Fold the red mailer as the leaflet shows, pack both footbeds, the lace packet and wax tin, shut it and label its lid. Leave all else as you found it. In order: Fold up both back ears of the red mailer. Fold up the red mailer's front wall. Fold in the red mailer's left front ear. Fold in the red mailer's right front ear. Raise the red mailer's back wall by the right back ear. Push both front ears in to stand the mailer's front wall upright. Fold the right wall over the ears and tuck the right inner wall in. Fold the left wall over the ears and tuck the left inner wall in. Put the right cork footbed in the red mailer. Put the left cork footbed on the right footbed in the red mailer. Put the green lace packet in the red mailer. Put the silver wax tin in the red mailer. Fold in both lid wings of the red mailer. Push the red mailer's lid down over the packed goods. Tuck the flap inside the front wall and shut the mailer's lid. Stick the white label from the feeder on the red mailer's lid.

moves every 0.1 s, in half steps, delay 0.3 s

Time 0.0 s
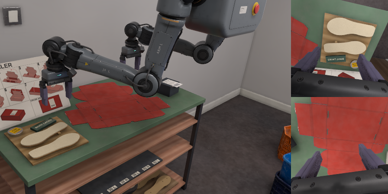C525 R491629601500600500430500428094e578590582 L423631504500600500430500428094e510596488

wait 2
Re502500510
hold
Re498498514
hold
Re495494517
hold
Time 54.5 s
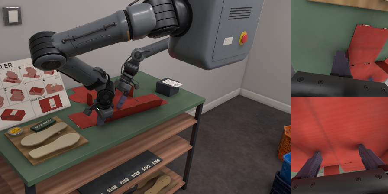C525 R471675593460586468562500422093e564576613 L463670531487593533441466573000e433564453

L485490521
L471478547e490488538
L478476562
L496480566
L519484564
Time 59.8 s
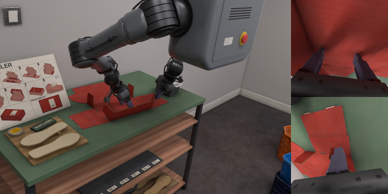C525 R528665601467592523559539429000e609568627 L492675589539586531437500578074e449580503

R476512445
R497518449
R510518462
R511510480
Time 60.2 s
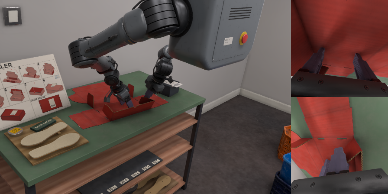C525 R515664592467592523559539429000e593573624 L492675589539586531437500578074e449580503

R506504494
hold
hold
hold
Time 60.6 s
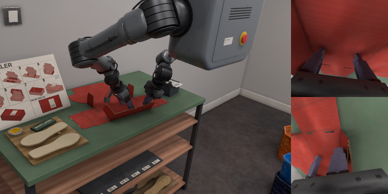C525 R515667584467592523558539429000e589578621 L492675589539586531437500578074e449580503

R485480513500498500500
R466460528500492497510
R468460541499472487508
R478472548497450480513e482444524
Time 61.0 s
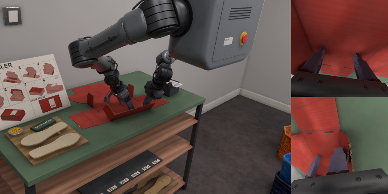C525 R515667583467592523559539429000e590578621 L492675589539586531437500578074e449580503

R483478554496438476500
R485480555497436475514
R483480554497438475500
R482482555496438476515
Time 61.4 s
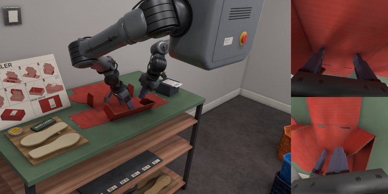C525 R508660591471594515575533443005e586570625 L492675589539586532437500578074e449580503

R476486564494436480500
R469490568491436483505
R464494571490434485500
R464496571490436485505
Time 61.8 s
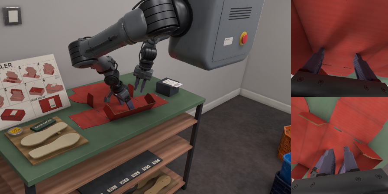C525 R504656604485599501598515486025e579560627 L492675589539586531437500578074e449580503

R469498562491444489500e408468457
R473500552493452490500e405470445
R478504551494458492500e408494431
R485520535494472494500
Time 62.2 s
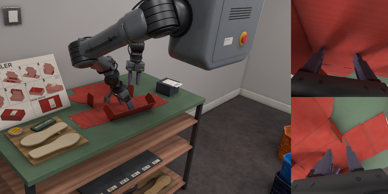C525 R496654619500599490594503534035e562554622 L492675589539586531437500578074e449580503

R494536520497484497500
R501550504501492499500
R506550497503498500465
R507532499
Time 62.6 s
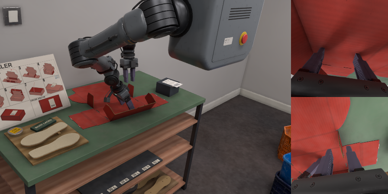C525 R491656629510598486579501561035e543553608 L492675589539586531437500578074e449580503

R504510501500500500500
hold
R501500501
hold
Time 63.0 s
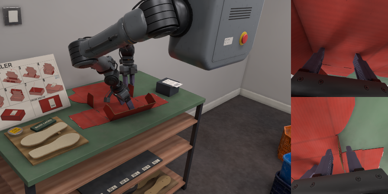C525 R491665629511598486577500564035e539561600 L492675589539586531437500578074e449580503

hold
hold
hold
hold
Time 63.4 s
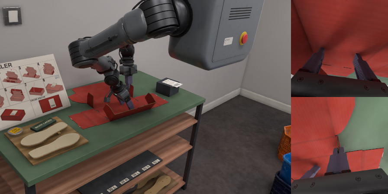C525 R491665629511598486577500564002e539562600 L492675589539586531437500578074e449580503

R511502494506500503506
R514496489513500510500
R514492486513500513500
R517492483514498514500e575494563
R521490476518498515500e581504555 L501520499
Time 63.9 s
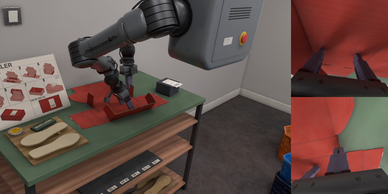C525 R492664629509599491577499564002e541560603 L492675589539586531437500578074e449580503

R527488470521500518500
R531492466521500521500
R532496462521498521506
R532502456521496518500 L500522497500498500503
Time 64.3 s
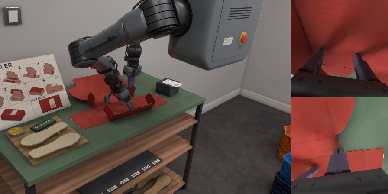C525 R494662626495600508577499564002e560557620 L492675589540586531438500578074e449580503

R532508453518496515500
R535516450514496511500
R535522453507496507500
R525522463
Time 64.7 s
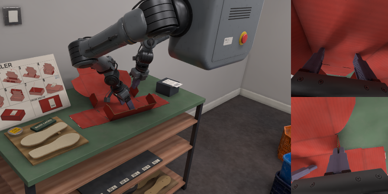C525 R499660621477593529578500563003e574557626 L492675589540586531438500578074e449580502

R515518476496496496500
hold
L500520497
hold
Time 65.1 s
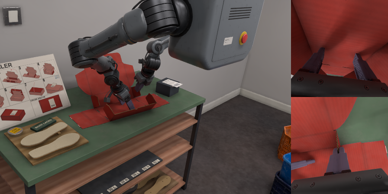C525 R503661616470588537578500563003e579560627 L492675589540586532438500578074e449580502

hold
R520522477497500500500
R530530467501502501500
R534542463500500500500
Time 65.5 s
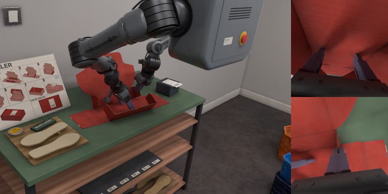C525 R503662616471588536578500563002e578560627 L492675589540586532438500578074e449580502

R530544467497500500500
R521534479
hold
hold
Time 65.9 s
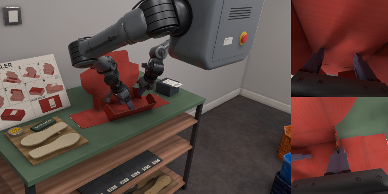C525 R507665611468585541578500562003e579563626 L492675589540586532438500578074e449580502

R508512494496500496500
hold
hold
L499478490499498501490
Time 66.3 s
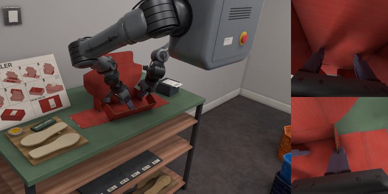C525 R508668610468586540579501562002e580565626 L492675589540586532438500578074e449580502

L497436480497498503482
R506510497 L488418463494500509500e459452476
L473432445487502516475
L463448432482502521500
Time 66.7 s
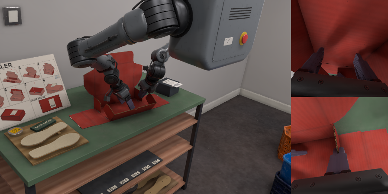C525 R508668610468586540578500562002e580565626 L492671587539586531438500578076e448579501

L456458425479500527495
L449468421478500526500
L443476421480500523500
L433492425489500514500e474470458
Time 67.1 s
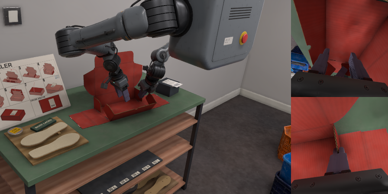C525 R508668610468586540579500562002e580565626 L486656575527594522438500578046e440568496

L430510434
L447524462497500500500
L470534493
L483528517
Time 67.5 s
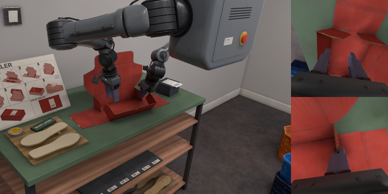C525 R508668610468586540578500562002e580565626 L472652559514598512438499578046e434561489

L485518521
L486522520
L489526520500500500497
L492528517
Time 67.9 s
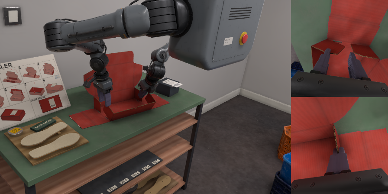C525 R508668610468586540578500562002e580565626 L464657558514598511438500578046e433561485

L496528510499500501487
L501526501
L506526497
L508524491
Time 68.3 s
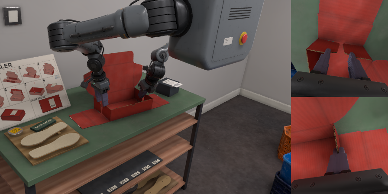C525 R508668610468586540578500562002e580565626 L461660564514598511438500578045e435562490

L507524490
hold
hold
hold
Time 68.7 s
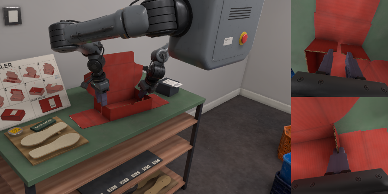C525 R508668609468586540578500562002e580565626 L460661565513598512437499578033e436563491

hold
R506506497497500497540
R506506497497500497540
R506506497499500499540
R504506499499500499539
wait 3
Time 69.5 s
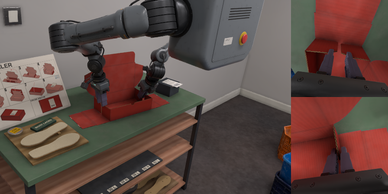C525 R508668609468586540578500562019e580565626 L461662565513598512438499578031e436563491

hold
R506500497
R506498494 L504520493499500499500
R513498487
R522500474
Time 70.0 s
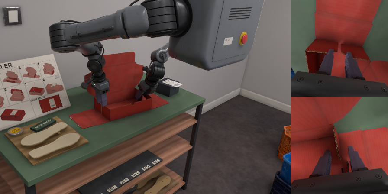C525 R509669609469587539578500562044e580565626 L461662565513598512438499578031e436563491

R511500466e490508493
R480500461e466514483
R476480459
R505444458
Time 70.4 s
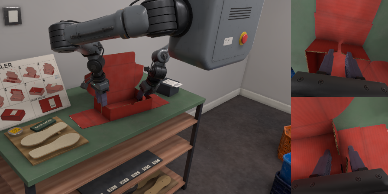C525 R511668606469587539578500562044e581566626 L461662565514598512438499578031e436563491

R538434481496500496489
R558452521487500490500
R567474552482500485475 L506520494
R570492569477500480500
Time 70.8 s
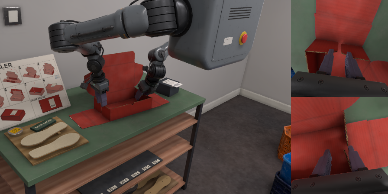C525 R509662597469587539578500562044e577568623 L460662565514598512438499578031e436563491

R568506573477500480467
R570516575477498480500
R568530567477490480494
R565548559479480482500e533492501
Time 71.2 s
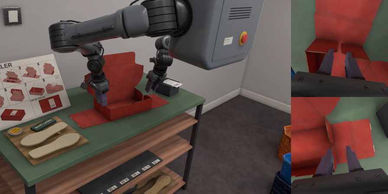C525 R522655607478594527578500562027e592560630 L461662565514598512438499578031e436563491

R561562549482476482495
R557566545483476483500
R544562532487482487500
R521552515
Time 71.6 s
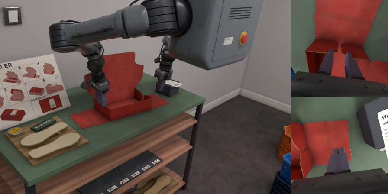C525 R537662622491599510573500568003e605556632 L461662565514598512438499578031e436563491

R507536504
hold
R503502500
hold
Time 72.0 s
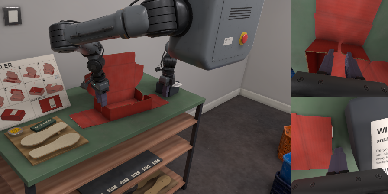C525 R545675629500600500564500577000e604560631 L461662565514598512438499578031e436563491

hold
R497502494
R491502489
R487502485
R489502486
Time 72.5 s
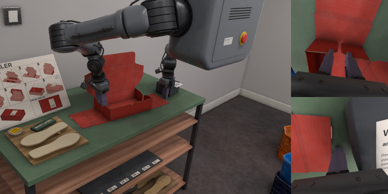C525 R545677629500600500564500577000e603561630 L461662565514598512438499578031e436563491

R493502490
R494500492
R493494490507500507500
R490486490517500517500
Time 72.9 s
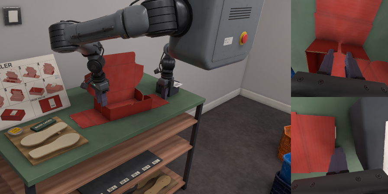C525 R544677628500600501564499577000e602561630 L461662565514598512438499578031e436563491

R489480489521500524500
R487478487521500527500
R487474485517508531500
R484472482509518534500
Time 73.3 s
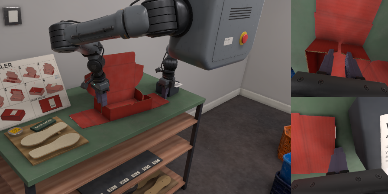C525 R544675628493599510564497576000e605561630 L461662565514598512438499578031e436563491

R483472480495526534500
R481472479482530530500e547488493
R483466477473526527500e542482494
R481460476466516526520e542478494
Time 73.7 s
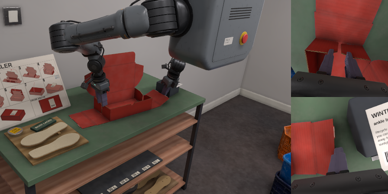C525 R542670626474594522572503569000e618559629 L461662565514598512438499578031e436563491

R479458476466502523500
R476458476469492523540
R469468475470488527540
R463482472470488530540
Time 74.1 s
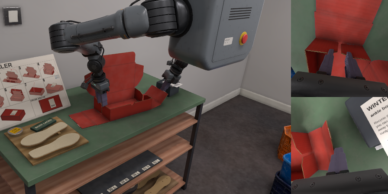C525 R539662623459591508579531553000e628556628 L461662565514598512438499578031e436563491

R459494471470490533540
R456504471469492537540
R456514471468496538537
R460518472471498536500
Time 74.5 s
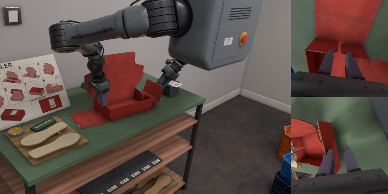C525 R531656617442580484565557549035e633554626 L461662565514598512438499578031e436563491

R476512482482500521500
R494506494493500507500
R501502499
hold
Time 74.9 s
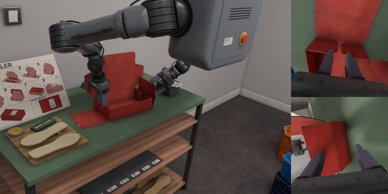C525 R522658612424556466545582535079e629563625 L461662565514598512438499578031e436563491

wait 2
R503502497
hold
R504502496
hold
R501502496
